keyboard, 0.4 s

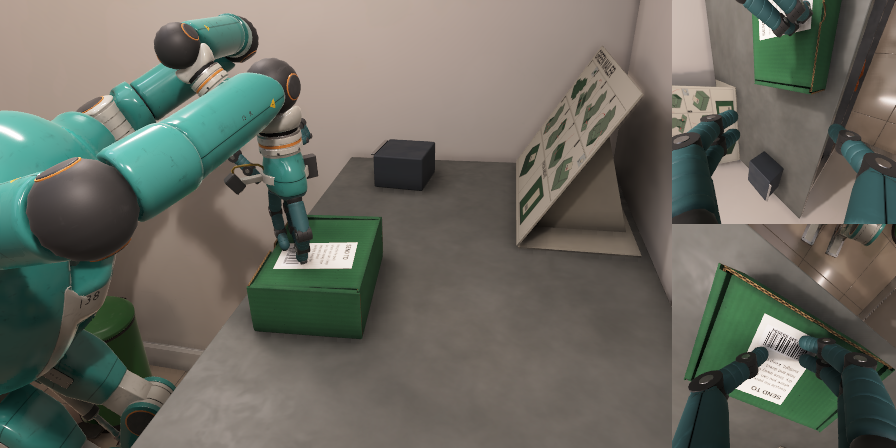R -85 381 704, 4 100 0, -37 2 93, 33, tips 0 -26 145, 12 24 146, -12 24 146. L -118 297 873, 61 78 -12, -77 62 16, 100, tips 0 59 146, 12 -58 146, -12 -58 147. Base. Camera 1321, -3 44 90, 100 7 0

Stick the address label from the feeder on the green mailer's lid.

R> a14 r57 s23 i1 e2 l1 z49 thumb 0 -16 0 index 0 15 1 middle 0 15 0
